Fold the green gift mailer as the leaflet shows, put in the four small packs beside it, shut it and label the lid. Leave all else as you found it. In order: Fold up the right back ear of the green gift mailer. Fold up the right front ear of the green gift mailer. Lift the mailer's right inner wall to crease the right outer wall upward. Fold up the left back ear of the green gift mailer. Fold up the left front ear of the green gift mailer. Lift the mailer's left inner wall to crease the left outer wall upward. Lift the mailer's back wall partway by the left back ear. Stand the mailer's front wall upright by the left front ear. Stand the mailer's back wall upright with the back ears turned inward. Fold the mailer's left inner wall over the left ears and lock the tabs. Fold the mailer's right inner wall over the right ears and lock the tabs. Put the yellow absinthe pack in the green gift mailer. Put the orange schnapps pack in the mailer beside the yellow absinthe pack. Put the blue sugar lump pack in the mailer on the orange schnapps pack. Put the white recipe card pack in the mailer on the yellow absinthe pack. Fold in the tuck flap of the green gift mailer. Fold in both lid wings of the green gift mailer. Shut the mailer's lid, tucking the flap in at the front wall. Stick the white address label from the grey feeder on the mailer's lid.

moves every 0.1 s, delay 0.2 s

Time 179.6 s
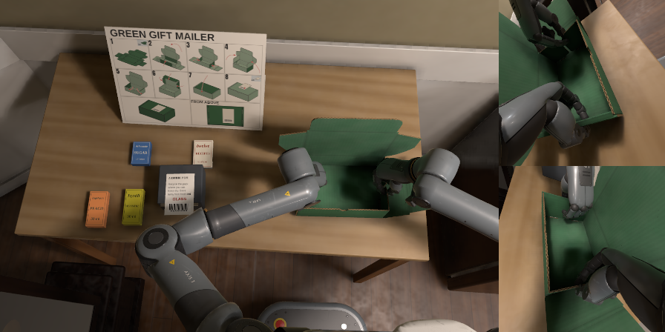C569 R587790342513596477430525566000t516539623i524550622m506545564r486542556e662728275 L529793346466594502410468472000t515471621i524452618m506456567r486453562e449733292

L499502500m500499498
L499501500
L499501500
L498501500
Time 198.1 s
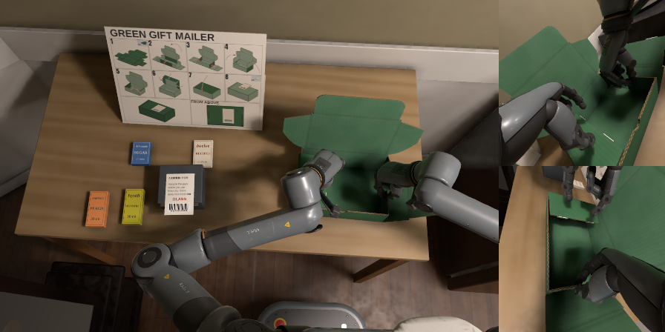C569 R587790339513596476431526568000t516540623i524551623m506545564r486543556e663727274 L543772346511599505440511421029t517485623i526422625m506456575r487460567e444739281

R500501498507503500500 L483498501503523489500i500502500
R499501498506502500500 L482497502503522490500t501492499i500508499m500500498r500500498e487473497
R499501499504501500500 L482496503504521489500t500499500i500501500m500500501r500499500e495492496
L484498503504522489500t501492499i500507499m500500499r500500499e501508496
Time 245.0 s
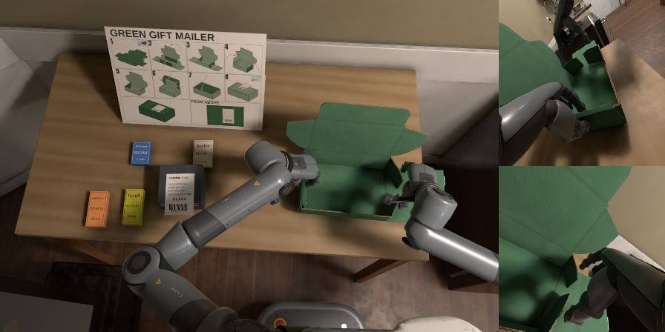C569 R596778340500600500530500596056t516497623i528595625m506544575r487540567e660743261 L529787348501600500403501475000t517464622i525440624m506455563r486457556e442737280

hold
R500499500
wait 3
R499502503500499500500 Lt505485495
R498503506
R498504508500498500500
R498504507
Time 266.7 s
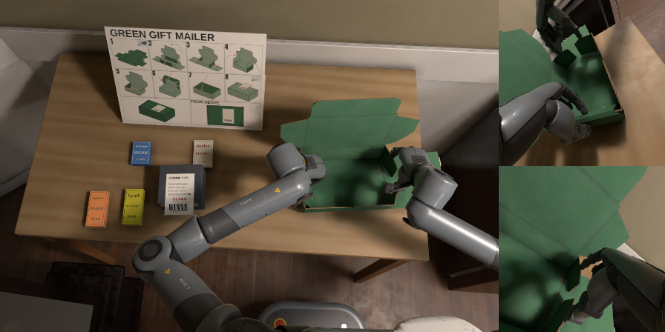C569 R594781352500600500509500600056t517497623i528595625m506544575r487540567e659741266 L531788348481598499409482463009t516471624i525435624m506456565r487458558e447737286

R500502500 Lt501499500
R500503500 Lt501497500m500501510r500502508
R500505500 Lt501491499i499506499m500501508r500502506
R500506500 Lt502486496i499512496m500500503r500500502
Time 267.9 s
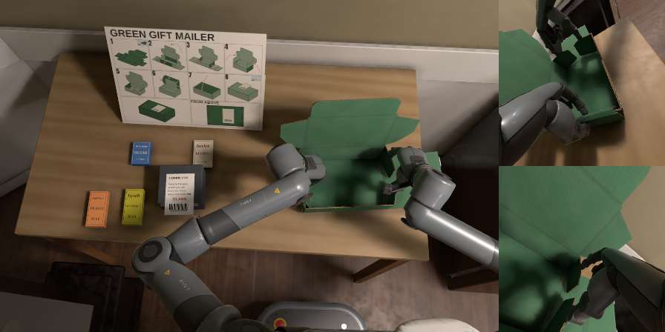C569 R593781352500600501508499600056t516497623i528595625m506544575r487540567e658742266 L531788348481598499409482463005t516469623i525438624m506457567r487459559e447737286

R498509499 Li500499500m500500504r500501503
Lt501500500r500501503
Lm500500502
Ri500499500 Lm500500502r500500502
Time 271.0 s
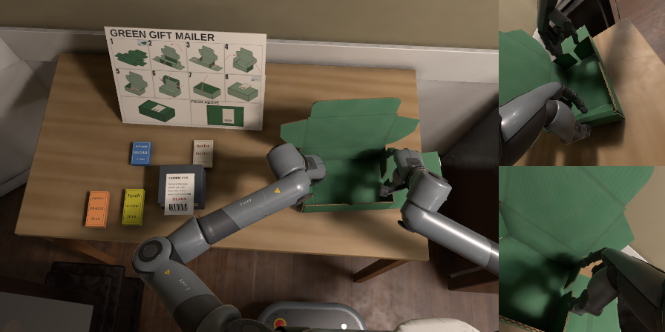C569 R591782351499600501508499600040t519515623i528600623m506544575r487540567e657743266 L531788348481598499409482463009t517471624i525433625m506456573r487459565e447737286

hold
Rt500497501i499485502
Ri499484502
Ri499487501
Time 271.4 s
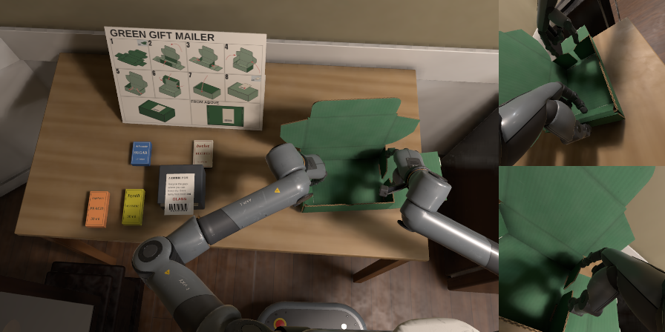C569 R591782351500600501508499600041t519514623i528600624m506544575r487540567e657743267 L531788348481598499409482463010t517471624i525433625m506456573r487459565e447737286

Rt500494500i500497500
Rt499492500
Rt499490500i500501500
Rt499489500
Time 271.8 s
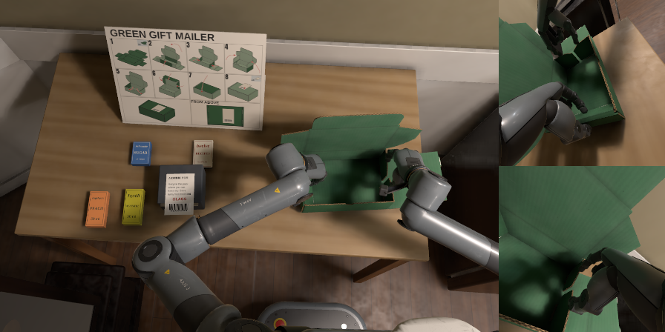C569 R591782351500600500508500600034t519516623i527588625m506544575r487540567e657743267 L531788348481598499409482463010t517471624i525433625m506456573r487459565e447737286

hold
R501509497
hold
hold
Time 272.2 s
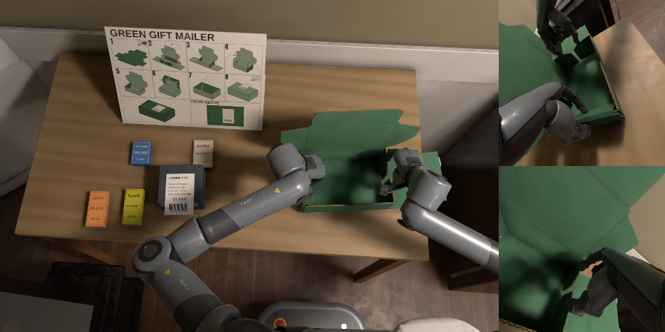C569 R591782351500600500508500600038t519513623i528590625m506544575r487540567e657743267 L531788348481598499409482463010t517471624i525433625m506456573r487459565e447737286

hold
L500500500t501490497i499510497
R501510498 L499500500t502476492i498524491m500500498r500500498
L498500500t505464483i497535482m500500497r500500497
R501510499 L498499500500500498500t506462480i498530482m500500497
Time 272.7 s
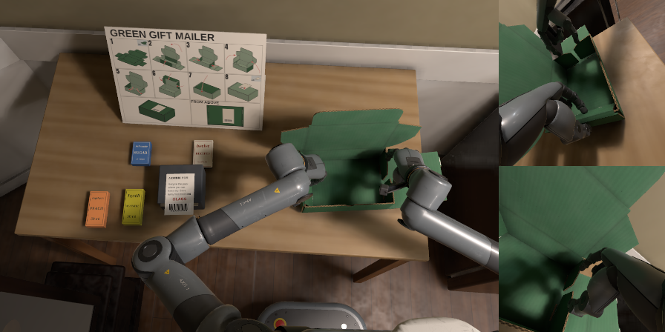C569 R591782351500600499508501600038t519512623i528591625m506544575r487540567e657743267 L531788348481598499409482463006t516469623i525437624m506456573r487459565e447737286

L498499501500500496500t506463480i498524486m500500497r500500497
R501510498 L498500501500500496500m500500497r500500497
Ri500497500 L498500501500500496500m500500497
Ri500494500 L498500500500501496500i498526484m500500497r500499497
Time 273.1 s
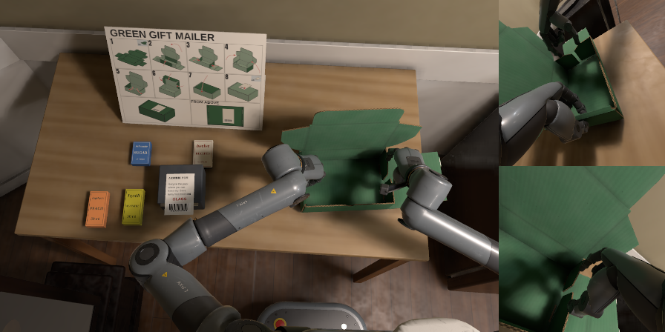C569 R591782352500600500508500600039t518511623i527590625m506544575r487540567e657743267 L530788348485599500408486463000t515463622i524446621m506456569r487459561e446737284

Ri499492500 L499500500500501496500
Rt500495500i499491500 Li498527483m500500497r500499498
Ri499491500 L499500501500500499500
hold
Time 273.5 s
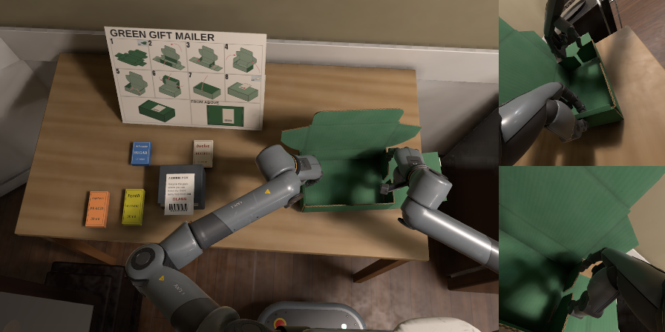C569 R591782352500600500508500600039t518510623i527587625m506544575r487540567e657743267 L529788348491600500407491463000t515461621i524445622m506456565r487458558e444737282

hold
Lt508467481m500499500r500499499
hold
L500500500
hold
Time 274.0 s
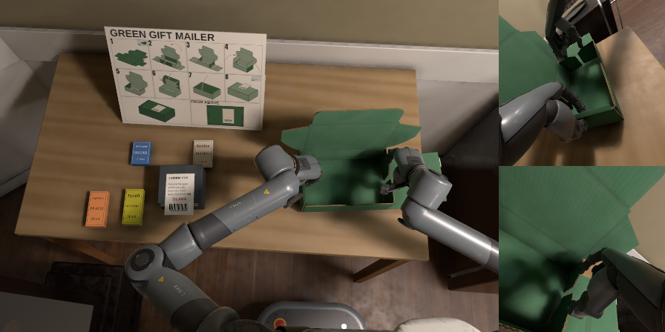C569 R591782352500600500508500600036t518510623i527581625m506544575r487540567e657743267 L529788348491600500407492463000t515461621i524445622m506456563r487458557e444737282

hold
hold
L499501500500501497500t507468483i498526485
L499503501500501494500t507471485i498524487
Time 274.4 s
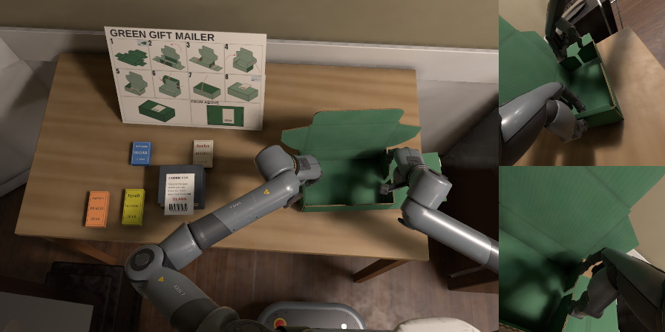C569 R591782352500600499508501600036t518510623i527580625m506544575r487540567e657743267 L529788348491600500407492463000t515461621i524445622m506455563r486457556e444737282

L499504500500500493500t506472486i498522488
L499505500500500493500t506474487i498521489
L500508500i498521489
L500511500t506476489i499520490
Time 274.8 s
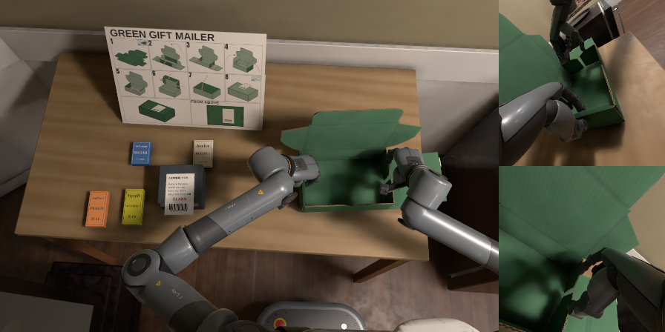C569 R591782352500600499508501600036t518510623i527580625m506544575r487540567e657743267 L529788348499600500407500463000t515461621i524444622m506455563r486457556e442738279

L500514500
L500517500t505477490
L500518500
Ri499495499
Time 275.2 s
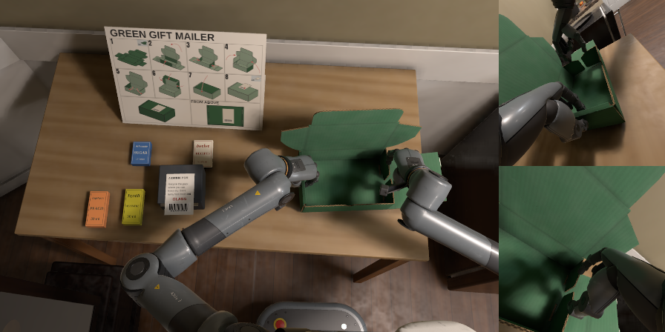C569 R591782351500600499508501600036t518510623i527580625m506544575r487540567e657743267 L529789348502600502407503463000t515461621i524444622m506455563r486457556e442738278

Ri499493499
Ri499492499
hold
hold
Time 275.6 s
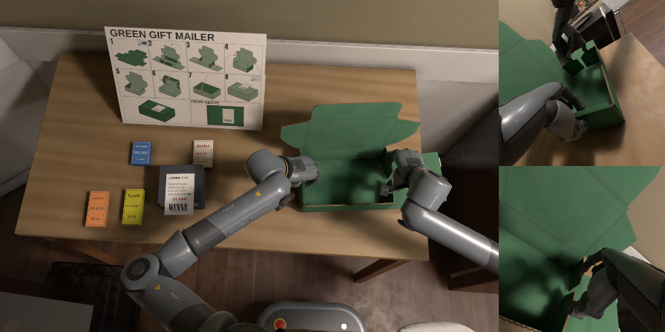C569 R591782351500600499508501600033t518510623i526575624m506544575r487540567e657743267 L529789348502600502407503463000t514462621i524445622m506454563r486457556e442739278

Ri500499500
hold
Li499518491
hold
hold
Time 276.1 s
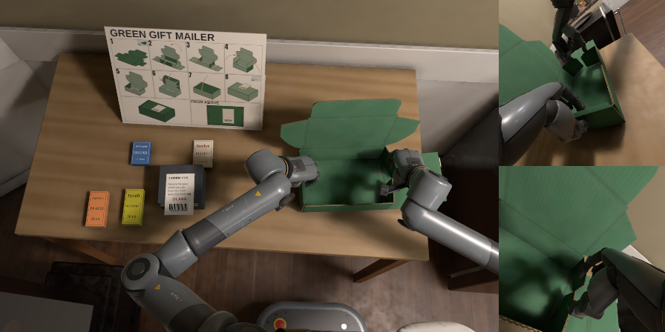C569 R591782351500600499508501600032t518510623i526571623m506544575r487540567e657743267 L529789348502600502407503463000t514462621i524445621m506454563r486457556e442739278

hold
hold
hold
hold
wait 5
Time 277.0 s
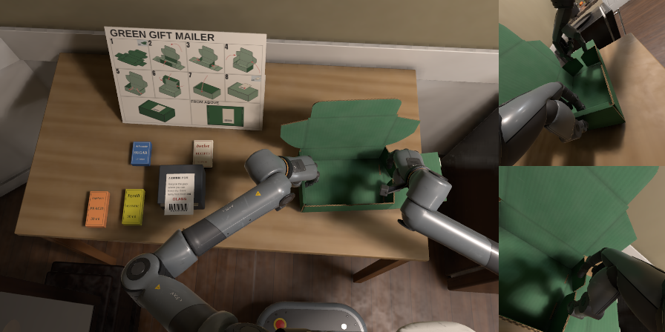C569 R591782351500600499508501600032t517509623i526571623m506544575r487540567e657743267 L529789348502600502407503463000t514462621i524445621m506454563r486457556e442739278

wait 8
Lt505481492i499515493
L500517500t505483494i499512495
L500518500t504485495i499510496
L499519500t504486495i499508497
L499519500t504487496
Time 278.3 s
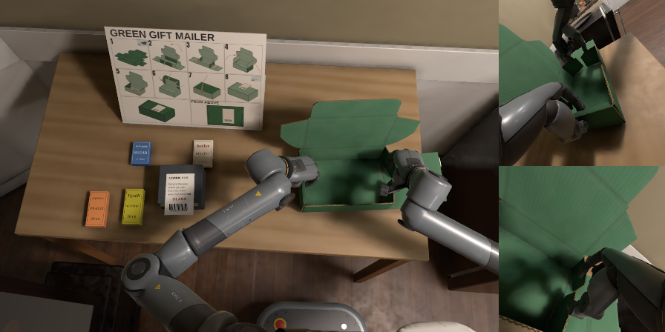C569 R591782351500600499508501600032t517509623i526571623m506544575r487540567e657743267 L530789348502600502407503463000t514463622i524445621m506454562r486457556e442739278

L499520500t504488496i499506498
hold
L498521499t504488496
hold
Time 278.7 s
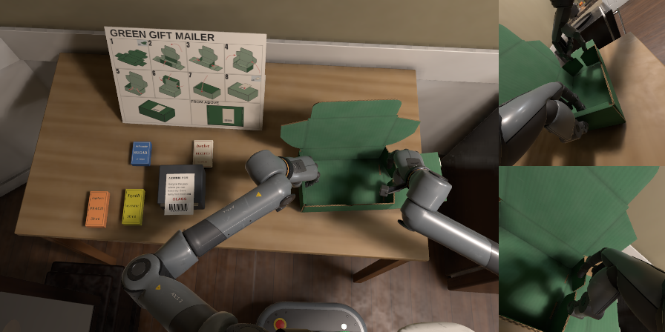C569 R591782351500600499508501600032t517509623i526571623m506544575r487540567e657743267 L530790348502600503407503464000t514464622i524445622m506454562r486457556e442739278

Li499505498
hold
Lt504489497
hold
hold
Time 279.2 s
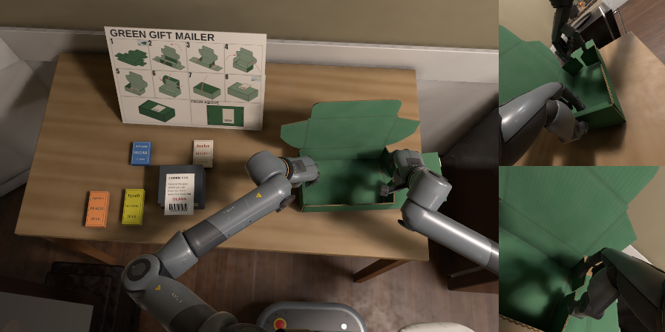C569 R591782351500600499508501600032t517509623i526571623m506544575r487540567e657743267 L530790348502600504407503464000t514464622i524445622m506454561r486457556e442739278

Lt502494498i500502499m500500501
Lt500499500i500500501
Lt500501500i500499500
L498520499t500501500i500498500m500500501
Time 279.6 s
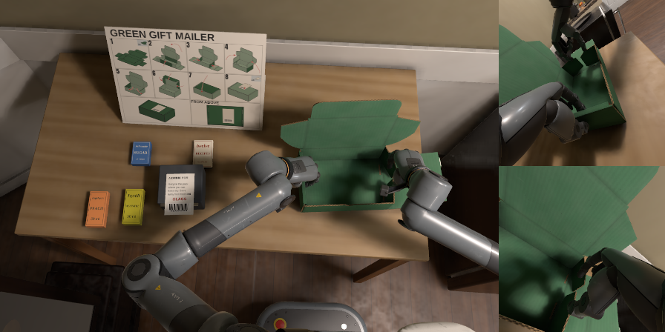C569 R591782351500600499508501600032t517509623i526571623m506544575r487540567e657743267 L530790348502600504407504464000t514465622i524445622m506454561r486457555e442739278

Lt500501500i500497500
Lt500502500i500496501m500500502
Lt502508500i501492502m500503505r500501506
Lt503510501i500492502m500501509r500502507
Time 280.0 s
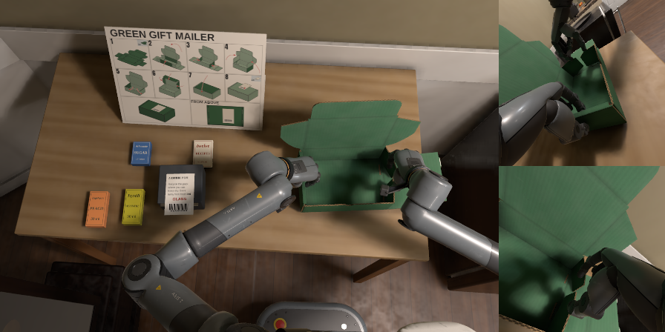C569 R591782351500600499508501600032t517510623i526571623m506544575r487540567e657743267 L530790348502600505407504464003t513467623i524443622m506454561r486458555e442739278

Lt503507501i501493502m500502511r500502512
Lt501502501i500496501m500500518r500501509
Li500497500m500499516r500500507
L497518499i500498500m500498517r500499504
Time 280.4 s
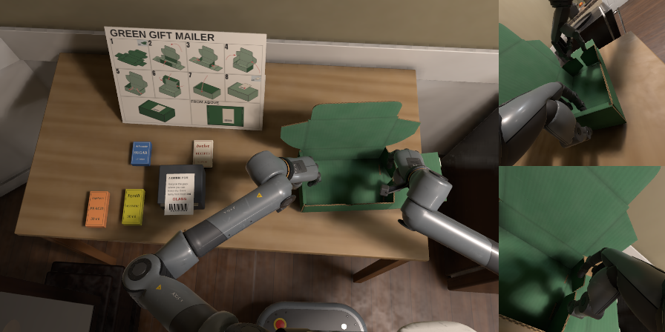C569 R591782351500600499508501600032t518510623i526571623m506544575r487540567e657743267 L530790348502600504407504464014t516476623i525434624m506457562r487460564e442739278

L498517500m500497516r500499500
L499516500m500497516r500500498
L500513501t501500500m500496516
L500511501m500495516
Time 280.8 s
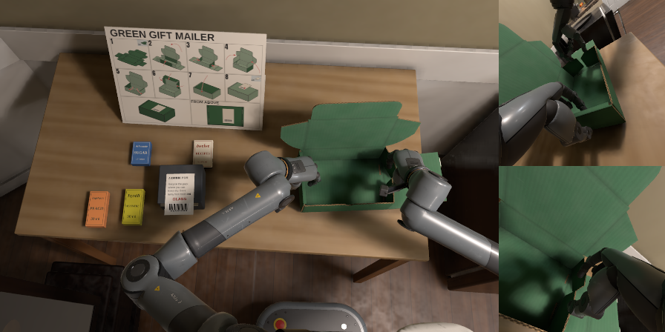C569 R591782351500600499508501600031t518510623i526571623m506544575r487540567e657743267 L529789348503600504407504464013t516476624i525432625m506459569r487459569e442739277

R502508501 L502508502m500493515
L502506502m500492515
L502505501m500491513
L502505501m500492511
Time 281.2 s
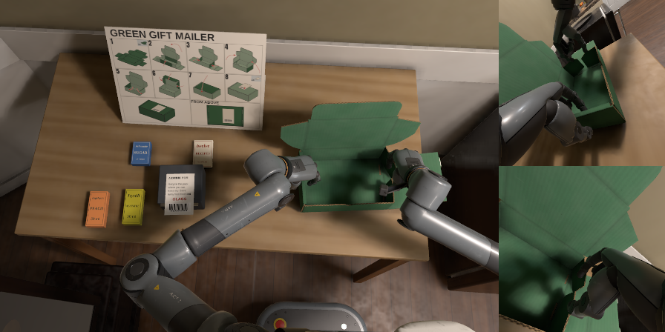C569 R591782351500600499508501600032t518510623i526571623m506544575r487540567e657743267 L529788348502600503407503464014t517476624i525432625m506458576r487460567e442739278

R500507500 L501505501m500493508
L501506500m500496506
Lm500498506
Lm500499502
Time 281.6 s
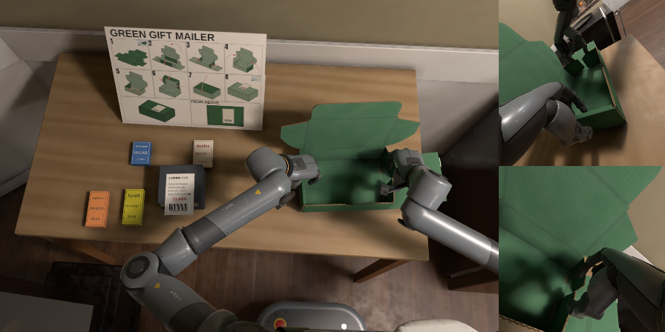C569 R591782351500600498508502600032t518509623i526571623m506544575r487540567e657743267 L530787348502600502407503464016t517476624i525432625m506453582r487460567e442738279

Lm500500503
Lm500499500
Lm500501501
L500495500t500506500i501494501m500501501
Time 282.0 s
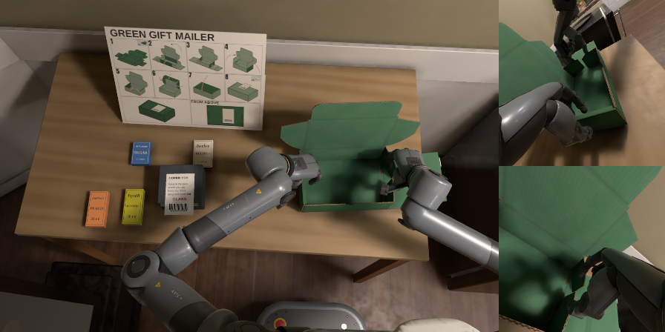C569 R591782351500600498508502600032t518509623i526571623m506544575r487540567e657743267 L530787348502600501407502464016t517476624i525432625m506453582r487460567e442738279

L500474500t500512500i501489501m500501500
R501507499 L505462502500495500500t499514500i501487500m500501496
L512469502500486500500t500510500m500502494
R501507498 L517482503500479500500m500502495
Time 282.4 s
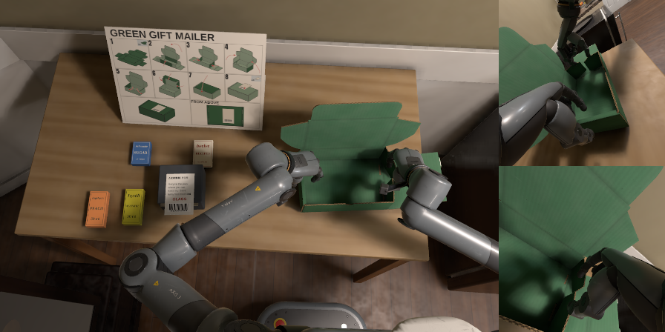C569 R591782351500600498508502600032t517509623i526571623m506544575r487540567e657743267 L530780348502600501407502463027t517483624i526424626m506454581r487460567e441736280

L518493503500477500500
L517499503500477500500
L518501502500476500500m500500499
L518501502501476500500
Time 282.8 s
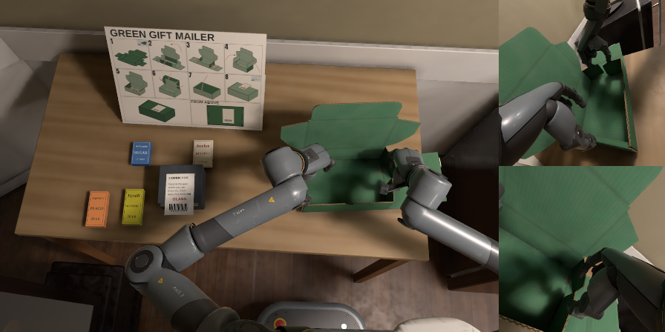C569 R591782351500600498508502600032t518509623i526571623m506544575r487540567e657743267 L536773349502600501422502437037t517490624i527418625m506456576r487460567e444738281

L518501502501476500500
L518501503501476500500
L518501503500476500500
L514501502500482500500
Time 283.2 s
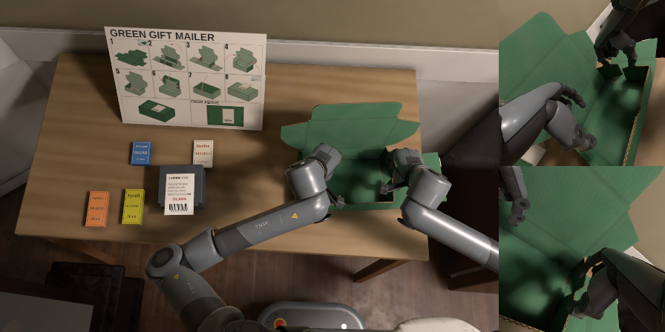C569 R591782351500600498508502600032t518509623i526571623m506544575r487540567e657743267 L544774350502600502450502414037t517491624i527418625m506456575r487460567e453746283

L507501501501491501500
hold
hold
hold
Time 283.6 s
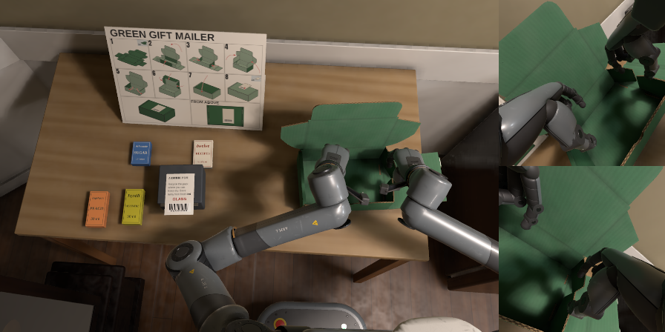C569 R591782351500600498508502600032t518509623i526571623m506544575r487540567e657743267 L549774351501600503469503405037t517491624i527418625m506456575r487460567e462751286

hold
L500501501
hold
L500501501
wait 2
R501506499 L501514500
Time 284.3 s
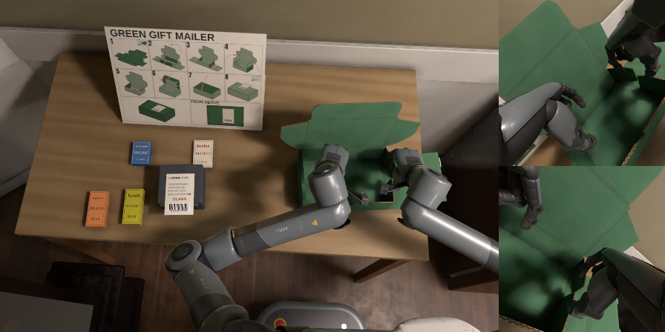C569 R591782351500600498508502600032t518509623i526571623m506544575r487540567e657743267 L548774351501600503469503405037t517491624i527418625m506456575r487460567e462751286

R500505499 L501528500
R500503499 L500535500
R500502499 L500535500
R500498499e503496500 L500534500e499506492
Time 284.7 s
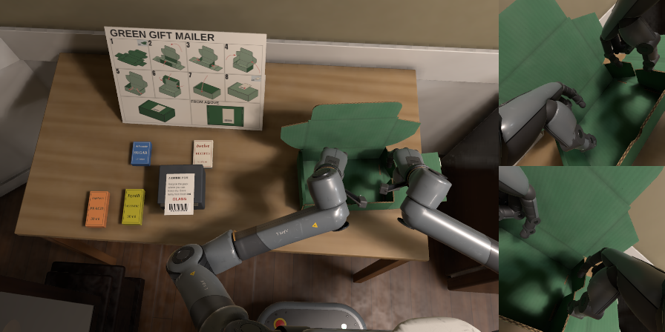C569 R591782352500600498508502600032t518509623i526571623m506544575r487540567e657743267 L549782351500600503469503405037t517491624i527418625m506456575r487460567e462752284

R500491499 L500532500e500505493
R501474500501496501500 L500526499e501505494
R501461500501491501500 L500520499
R502465499501484501500 L500515499
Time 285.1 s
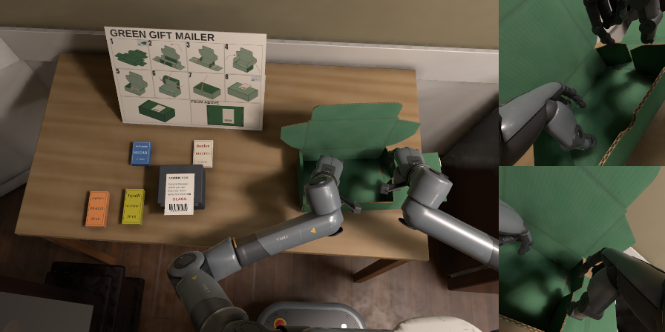C569 R591780351500600498507502600035t518506623i526571623m506544575r487540567e658742268 L548796351500600503469503405037t517491624i527418625m506456575r487460567e462755281

R503478499501479502500 L499515499t500499500
R504488500501476502500 L499516499499500500500
R503492501501477502500 Lt501498500
R502496502500486502500 Lt502498500
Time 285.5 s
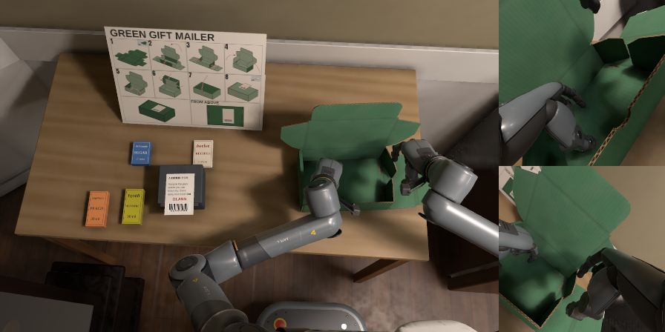C569 R592766351498600500482499598036t518506623i526571623m506544575r487540567e663734267 L549798351501600503469503405038t515491623i527418625m506456575r487460567e463756280

R501500502500495501500
Lt503497501
Lt504497501
hold
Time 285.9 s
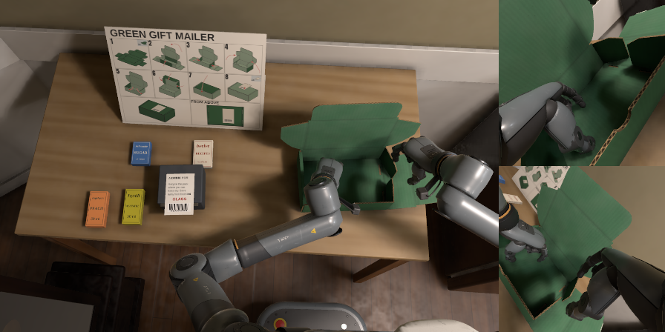C569 R592765350496600501465498594036t518506623i526571623m506544575r487540567e667729264 L549799351501600501468502405038t515492623i527418625m506456575r487460567e463756280

Lt504497501
R500502503 Lt505496501
R500503504
hold
Lt505496501
hold
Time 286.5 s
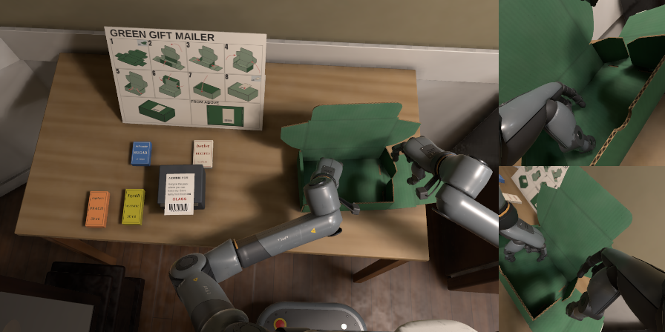C569 R592765351496600501465498594036t518506623i526571623m506544575r487540567e667730264 L549799351501600501468501405038t516491623i527417625m506456575r487460567e463756280

Li500499501
R501501502499498500500t499506501i500501502 Lt506495501
R502499501500490501500t499512500
R504497501501481502500t499504501i500502501
R506497501501476502500t500513499i499489497m500500498r500500498 Lt503495500i500503499
R509496501501475503500t500502500i500499500m500499500r500500499 Lt501491500i499509499m500500497r500500497
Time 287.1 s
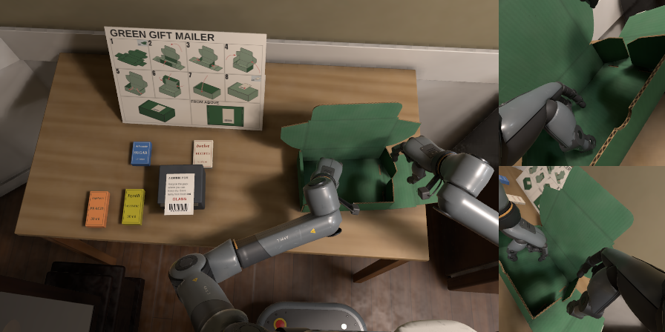C569 R592765351496600500459498591031t517511624i526573625m506544575r487540567e667728264 L549798351501600501468502405038t516491624i527417626m506456575r487460567e463756280

R513496500501475505500t499505500m500500501r500500501 Lt502485499i499515498
R519495499500477506500t500506499i500498500m500500501r500500501 Li499512499m500500497r500500497
R532495498500484509500t499503500i500502500 Lt502489500i500504500m500500497r500500497
R546496497499492512500t500501500 Lt502493500i500495500m500500497r500500497
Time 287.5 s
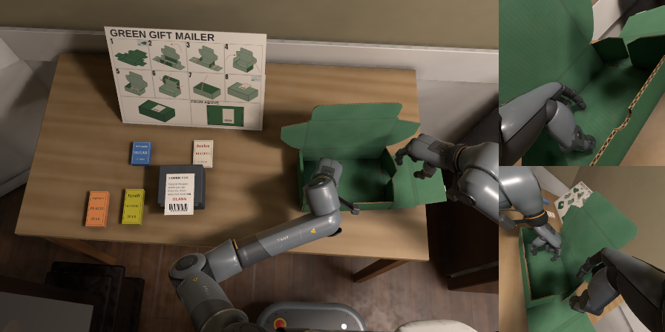C569 R596763350492600500430494571022t517518624i526570625m506543575r487540566e671721262 L549799351501600501468501405034t515491623i526424625m506456573r487460565e463756280

R554498496499499514500 Lt502495501i501493501m500500497r500500497
R553499496498503513500i500502500 Lt502497501i501492501m500500497r500499497
R534500498498503508500 Li501494501r500499499
Lt502498500m500500501r500499501
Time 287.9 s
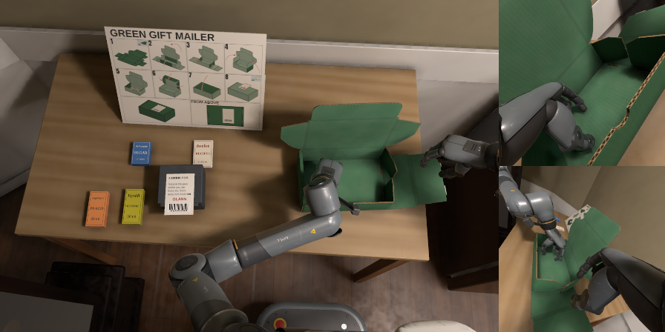C569 R613760347476597499422481560020t517521623i526571625m506544575r487540567e674717252 L549799351501600501468501405031t515489623i526427624m506456569r487460561e463756280

R501502502 Li501495500r500500502
Lm500500503r500501503
R503505501499501500500 Lt502498500i500495500m500500503
R514519500496507502500 Lr500500502
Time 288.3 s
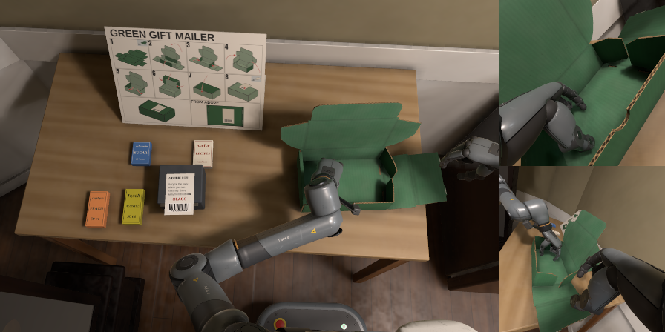C569 R621759346469595499425476562021t517520623i526572625m506544575r487540567e675717248 L549799351501600501468502405034t514490623i526424625m506456569r487459561e463756280

R527533498494513504500 Lt502498501m500500502r500500502
R533541496493516505500
R533542496493517506500e500506484
R529543497493517507500 Lm500500501
